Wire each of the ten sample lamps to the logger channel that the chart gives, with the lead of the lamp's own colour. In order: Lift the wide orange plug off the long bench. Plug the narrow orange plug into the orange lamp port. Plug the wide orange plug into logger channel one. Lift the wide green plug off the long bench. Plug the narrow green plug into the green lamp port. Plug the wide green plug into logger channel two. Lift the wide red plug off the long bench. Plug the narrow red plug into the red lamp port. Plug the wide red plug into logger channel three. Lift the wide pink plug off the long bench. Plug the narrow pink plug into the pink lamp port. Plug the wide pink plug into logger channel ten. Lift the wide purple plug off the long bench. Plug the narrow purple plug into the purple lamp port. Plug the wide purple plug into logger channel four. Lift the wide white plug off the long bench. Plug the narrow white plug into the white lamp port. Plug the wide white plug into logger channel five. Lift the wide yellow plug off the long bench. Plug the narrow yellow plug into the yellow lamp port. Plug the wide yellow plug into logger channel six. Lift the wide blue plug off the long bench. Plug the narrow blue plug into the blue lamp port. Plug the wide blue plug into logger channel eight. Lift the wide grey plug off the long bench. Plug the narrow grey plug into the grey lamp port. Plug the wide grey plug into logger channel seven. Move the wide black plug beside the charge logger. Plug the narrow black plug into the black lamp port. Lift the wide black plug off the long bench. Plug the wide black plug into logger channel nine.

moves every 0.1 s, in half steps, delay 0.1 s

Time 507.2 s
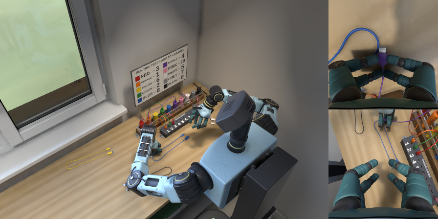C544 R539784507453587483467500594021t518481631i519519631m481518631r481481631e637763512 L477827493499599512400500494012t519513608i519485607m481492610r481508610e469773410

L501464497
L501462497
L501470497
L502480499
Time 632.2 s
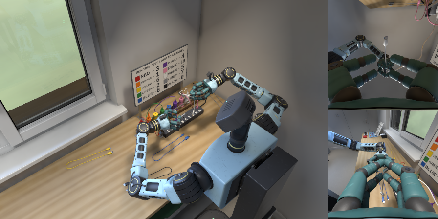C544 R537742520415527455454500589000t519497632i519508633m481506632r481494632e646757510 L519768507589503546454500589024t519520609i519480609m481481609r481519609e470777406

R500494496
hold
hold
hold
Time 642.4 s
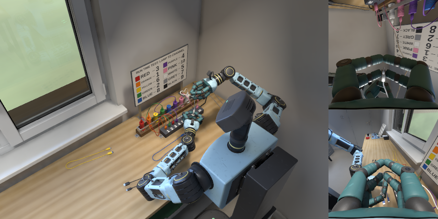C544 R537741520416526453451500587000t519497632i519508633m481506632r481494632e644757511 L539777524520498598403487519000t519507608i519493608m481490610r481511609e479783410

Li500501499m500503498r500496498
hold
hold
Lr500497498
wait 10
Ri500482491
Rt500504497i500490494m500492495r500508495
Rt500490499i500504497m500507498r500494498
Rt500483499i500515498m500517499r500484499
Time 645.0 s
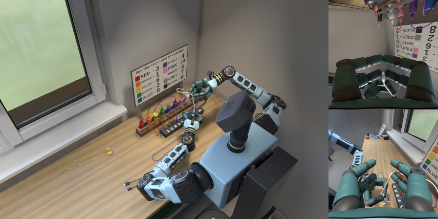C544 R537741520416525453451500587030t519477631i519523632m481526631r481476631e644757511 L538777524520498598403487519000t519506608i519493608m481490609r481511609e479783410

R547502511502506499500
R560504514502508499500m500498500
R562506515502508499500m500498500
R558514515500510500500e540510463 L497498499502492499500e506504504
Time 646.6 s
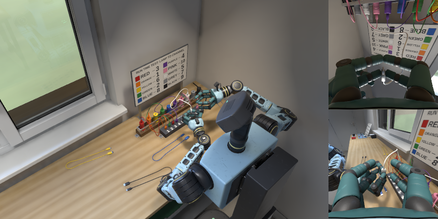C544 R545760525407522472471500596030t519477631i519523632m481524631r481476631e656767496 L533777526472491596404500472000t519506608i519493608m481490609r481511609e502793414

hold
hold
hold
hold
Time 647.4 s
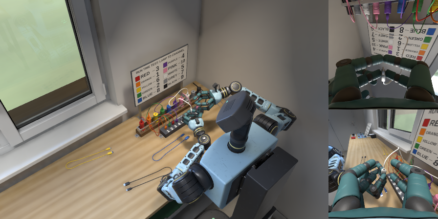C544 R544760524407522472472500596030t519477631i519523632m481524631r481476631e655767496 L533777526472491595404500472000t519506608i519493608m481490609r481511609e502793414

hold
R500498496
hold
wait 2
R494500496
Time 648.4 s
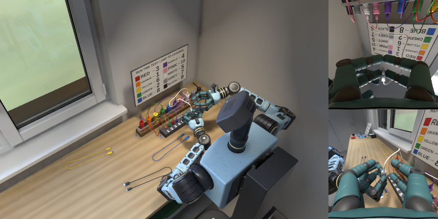C544 R541761524407523472471501596030t519477631i519523632m481524631r481476631e655766497 L533777526472491595404500471000t519506608i519493608m481490609r481511609e502793414

R464506488
R473504490
R482502491500500500500
R490500494
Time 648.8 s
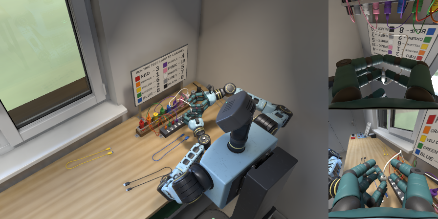C544 R536762522407523472471502596030t519477631i519523632m481524631r481476631e652766501 L533777526472491595404500471000t519506608i519493608m481490609r481511609e502793414

hold
hold
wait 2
R499498498t500505500i500494500m500496500r500506500
hold
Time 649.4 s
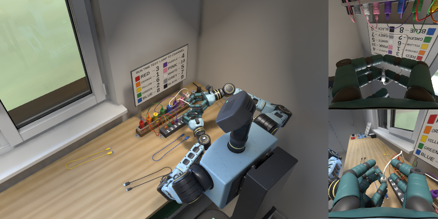C544 R535762522407523472471502596030t519477631i519523632m481524631r481476631e651766501 L533777526472491595404500472000t519506608i519493608m481490609r481511609e502793414

Rt500505500i500494500m500496500
Rt500505500i500494500m500496500r500506500
Rt500505500i500494500m500496500r500506500
Rt500505500i500494500m500496500r500506500
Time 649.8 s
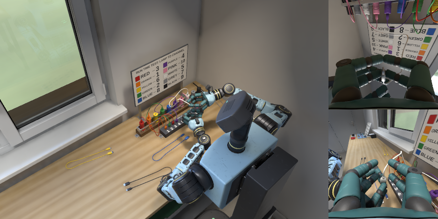C544 R535762522407523472471502596018t519482631i519517632m481520631r481482631e651766501 L533777526472491595404500472000t519506608i519493608m481490609r481511609e502793414

Rt500505500i500494500m500496500r500506500
Rt500505500i500494500m500496501r500506500
Rt500505500i500494500m500496501r500506500
Rt500505500i500494500m500495500r500506500
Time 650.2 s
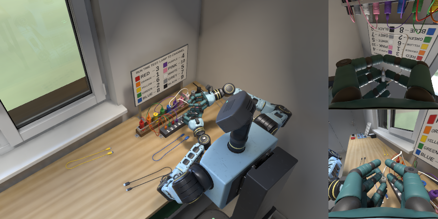C544 R535762522407523472471502596006t519488631i519510632m481515631r481489631e651766501 L533777526472491595404500472000t519506608i519493608m481490609r481511609e502793414

Rt500505500m500494500r500506500
Rt500505500m500494500r500501500
Rt500506500i500494499m500499500r500500499
Rt500506499i500493499
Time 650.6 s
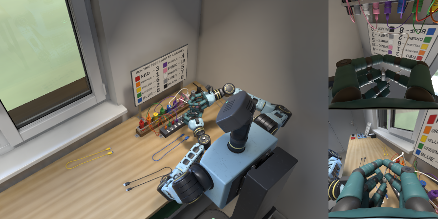C544 R535762522407523472471502596000t519493632i519507632m481511632r481492632e651766501 L533777526472491595404500472000t519506608i519493608m481490609r481511609e502793414

Rt500504498i500493497m500494497r500508497
Rt500507496i500487494m500488495r500514495
Rt500511494i500481490m500482493r500519492
Rt500513493i500480489m500480491r500520490
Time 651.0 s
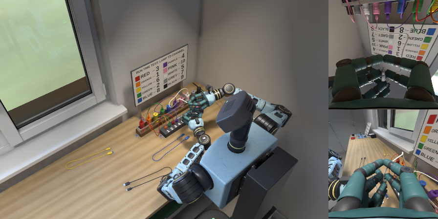C544 R535762522407523472471502596000t519494632i519506633m481510631r481493631e651766501 L533777526472491595404500472000t519506608i519493608m481490609r481511609e502793414

hold
Rt500512494m500481491
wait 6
Lt500501500i500499500m500502498r500498498
Lt500506501i500495501m500497499r500502499
Lt500510501i500491501m500493500r500506500
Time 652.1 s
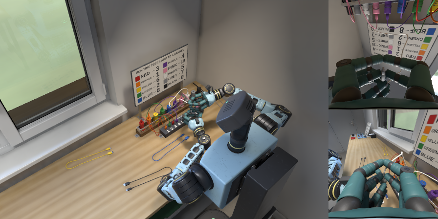C544 R535762522407523472471503596000t519495631i519506632m481510632r481494632e651766501 L533777526472491595404500472000t519507608i519493608m481490609r481511609e502793414

Lt500510501i500490501m500493500r500507500
Lm500494500
Rr500519490
hold
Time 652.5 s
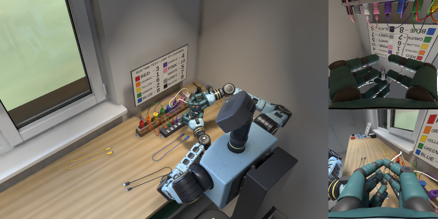C544 R535762522407523472471502596000t519495631i519506632m481510632r481494632e651766501 L533777526472491595404500472017t519517609i519484609m481483609r481517609e502793414

hold
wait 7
Le488490508
Le465472525
Le445450544
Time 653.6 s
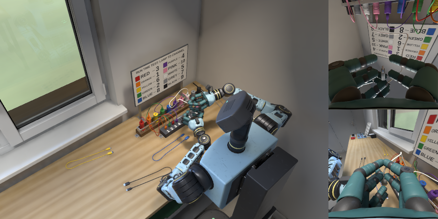C544 R535762522407523472471502596000t519495631i519506632m481510632r481494632e651766501 L533777526472491595404500472020t519518609i519482609m481482609r481518609e501793414

Le434432558
L495498498e435418564
Le440408566
Le451402565
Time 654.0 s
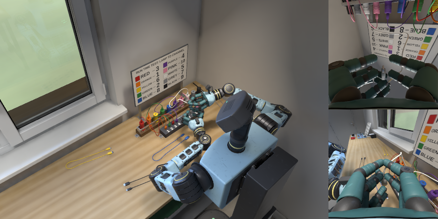C544 R535762522407523472471502596000t519495631i519506632m481510632r481494632e651766501 L534777526472490595404500472020t519518609i519482609m481482609r481518609e493784422

L497500493e467418551
L501500484e481448531
L507502468
L515504447
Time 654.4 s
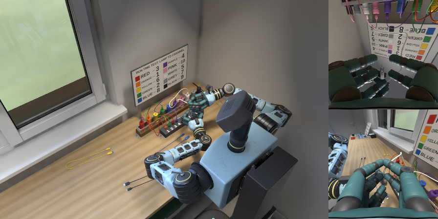C544 R535762522407523472471502596000t519495631i519506632m481510632r481494632e651766501 L534777525472490596404500472020t519518609i519482609m481482609r481518609e486771430

L520504431
L523506423
R490500498500506496500 L520506431
R474504501500512491500 L516504446
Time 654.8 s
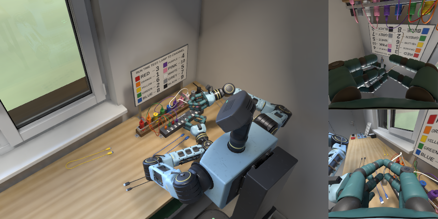C544 R535762522407523472471502596000t519495631i519506632m481510632r481494632e651766501 L536778515472491596404500472020t519518609i519482609m481482609r481518609e484772428

R441514506499526479500 L507502459497496499500
R404524512500540467500e441470559 L496500469489492496500e498504496
R373530518501554455500e394490570 L482498467473488490500e492502493
R355532525503564450500e342516568 L464496457457480483500e490502489
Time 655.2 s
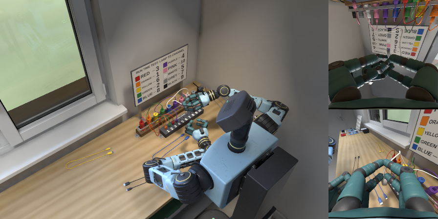C544 R525766524408535484485506599000t519495631i519506632m481510632r481494632e648762506 L537778509470494595405500470020t519518609i519482609m481482609r481518609e484774426

R351528531505570449500 L452494445440474475500e491506486
R359524538506576451500 L446492437431472471500
R402514551506580462500 L445490431426472466500
R460504570506584475500 L444488429425472463500
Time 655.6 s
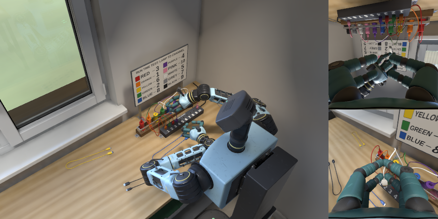C544 R503772530421559514521505598000t519495631i519506632m481510632r481494632e622766516 L530779501460528587409501458020t519518609i519482609m481482609r481518609e482775424

R517496578507580492500 L449486434428476461500e476454520
R555494578511572504500 L453486438435478460500e440392533
R573498570515562513500 L453484443440478462500e422368528
R579510549525550526500 L446482437440476458500e426386502
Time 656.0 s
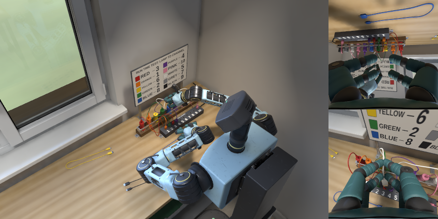C544 R504772543436562546558500581000t519495631i519506632m481510632r481494632e610766517 L521778491460565565415501447020t519518609i519482609m481482609r481518609e479771425

R583524525539538537500 L440478433438478449500e429414472
R578540501548526541500 L437474428438478439500e426430447
R570554485549518539500e600560435 L434472427441480431500e427448426
R550572479539510530500e571572422 L432470426449482425500e435478409
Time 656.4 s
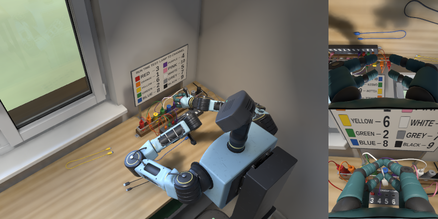C544 R517775548439539569574498567000t519495631i519506632m481510632r481494632e622771513 L512776480475590536422503438020t519518609i519482609m481482609r481518609e467755423

R532588483525504519500e544580415 L428470428455484419500
R515594489513502509500e520578415 L424472428467486416500
R508590494e505572418 L420474429474488413500
R505570496e497556433 L417474428487490411500
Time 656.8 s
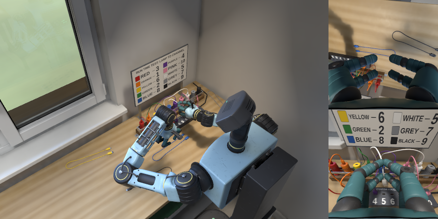C544 R521788546437523575576497565000t519495631i519506632m481510632r481494632e632782501 L502772469514598512431519430020t519518609i519482609m481482609r481518609e458753408

R505550496e496540449 L417474428498490412500
L416474429512492413500
L416476429524494416500
R502504499 L414478430535494419500
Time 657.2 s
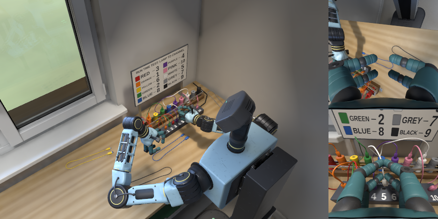C544 R522796546438522575576496564000t519495631i519506632m481510632r481494632e632789492 L490768458557581512450546427020t519518609i519482609m481482609r481518609e454758387

L413482428546496423500
L413484428555496430500
L413486428564498434500
L417488431571498440500
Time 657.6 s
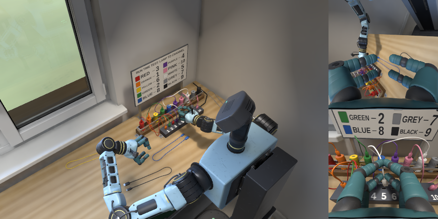C544 R522796546438522575576496564000t519495631i519506632m481510632r481494632e631789491 L477764447584546528477578441020t519518609i519482609m481482609r481518609e457761365

L420490434575498447500
L434494445564498458500
L452496459551498472500
L473498475532500483500
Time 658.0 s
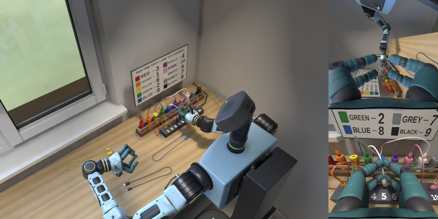C544 R522796546438522575576496564000t519495631i519506632m481510632r481494632e631789492 L465762438591508539502597474020t519518609i519482609m481482609r481518609e463767358

hold
L497500495
L501500497
hold
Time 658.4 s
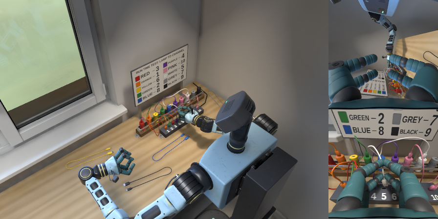C544 R522796546438522575576496564000t519495631i519506632m481510632r481494632e631789492 L463762436592499540507598484020t519518609i519482609m481482609r481518609e464770358

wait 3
R503500501 L504498500
R505500502 L505498502
hold
hold
R503498501
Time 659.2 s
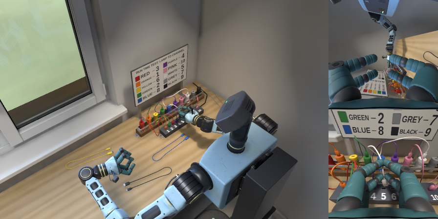C544 R522796546438522575576496564000t519495631i519506632m481510632r481494632e632789492 L463762436592499540508598484020t519518609i519482609m481482609r481518609e464770358

hold
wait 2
R504500500492504519500e495522467
R506502504485506534500e492538435
R509502505485506534500
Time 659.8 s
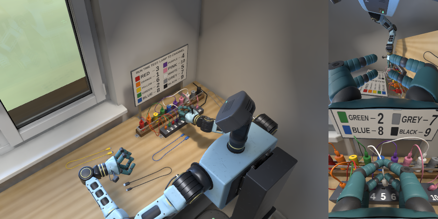C544 R522796546438522575577498564000t519495631i519506632m481510632r481494632e631790491 L463762436592499540508598484020t519518609i519482609m481482609r481518609e464770358

R508502503491504522500
hold
hold
hold
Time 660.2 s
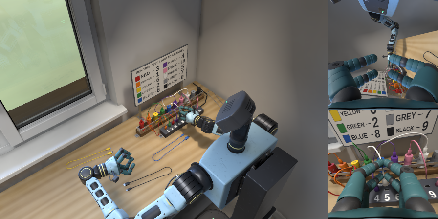C544 R523796547437518575577514562000t519495631i519506632m481510632r481494632e631794483 L463762436592499540508598484020t519518609i519482609m481482609r481518609e464770358

hold
R504502498e497508488
R505508496e496512478
R506516495499500503500e494516469
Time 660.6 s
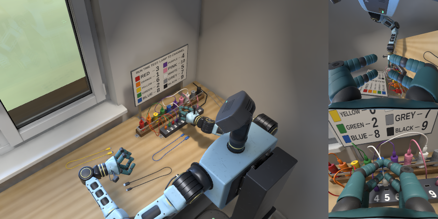C544 R523797547437518575577514562000t519495631i519506632m481510632r481494632e630794482 L463762436592499540508598484020t519518609i519482609m481482609r481518609e464770358

R506520495e494516465
R507518497e492514469
R504514498e489512472
R503510501e487510477
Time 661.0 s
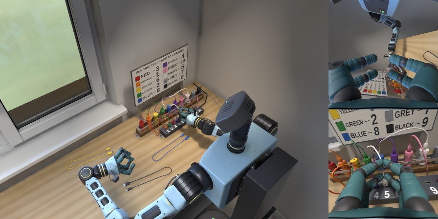C544 R523800546436517575577515562000t519495631i519506632m481510632r481494632e630797478 L463762436592499540508598484020t519518609i519482609m481482609r481518609e464770358

R499508503e486510480
R499508503e484510481
R499508503e484510481
R499508503e484510481
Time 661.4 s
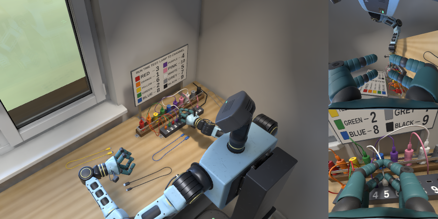C544 R523801547436517575577515562000t519495631i519506632m481510632r481494632e628798474 L463762436592499540508598484020t519518609i519482609m481482609r481518609e464770358

R499506503e484508481
R501508502e484508481
R501510502e486508480
R502512499e486508480
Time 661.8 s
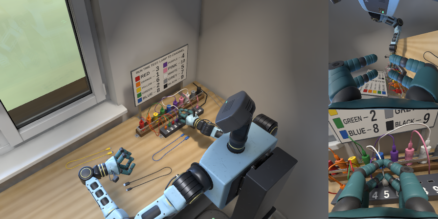C544 R523802547436517575577515562000t519495631i519506632m481510632r481494632e626800471 L463762436592499540508598484020t519518609i519482609m481482609r481518609e464770358

R503514501e485508478
R503516501e489506481
R501520502e490504485
R500524500e492504488
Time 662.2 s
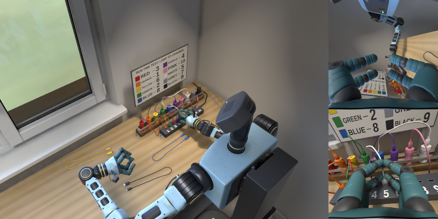C544 R523803547436516575577515562000t519495631i519506632m481510632r481494632e624801468 L463762436592499540508598484020t519518609i519482609m481482609r481518609e464770359

R502526499e495502489
R502524499e496502491
Re497502495
R503510501
